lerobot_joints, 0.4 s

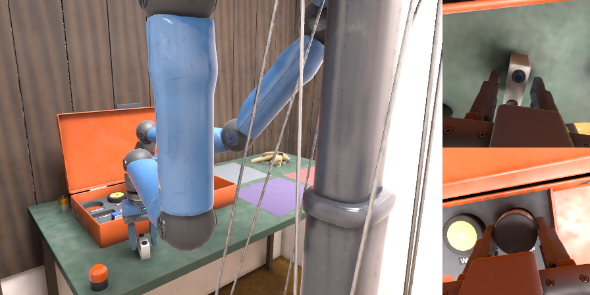R joints -21 30 63 -9 -74 26, 660 -28 79, 37 -3 -93, -7 -100 0, 55. L joints -16 -9 109 0 -101 -5, 369 134 32, 0 0 -100, -35 -94 0, 44. Torso joints 735. Base. Camera -341 534 492, 69 -68 -24, -70 -72 1
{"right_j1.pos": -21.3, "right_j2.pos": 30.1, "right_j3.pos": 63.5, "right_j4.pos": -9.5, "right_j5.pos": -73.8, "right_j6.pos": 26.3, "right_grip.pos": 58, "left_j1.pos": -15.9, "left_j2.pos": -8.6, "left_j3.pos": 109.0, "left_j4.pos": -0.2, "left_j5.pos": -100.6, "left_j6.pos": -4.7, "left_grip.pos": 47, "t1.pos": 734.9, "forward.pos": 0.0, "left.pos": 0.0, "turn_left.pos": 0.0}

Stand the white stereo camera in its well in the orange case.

{"right_j1.pos": -21.3, "right_j2.pos": 30.0, "right_j3.pos": 63.6, "right_j4.pos": -9.5, "right_j5.pos": -73.9, "right_j6.pos": 26.3, "right_grip.pos": 48, "left_j1.pos": -15.8, "left_j2.pos": -8.6, "left_j3.pos": 109.0, "left_j4.pos": -0.2, "left_j5.pos": -100.7, "left_j6.pos": -4.7, "left_grip.pos": 0, "t1.pos": 735.0, "forward.pos": 0.0, "left.pos": 0.0, "turn_left.pos": 0.0}
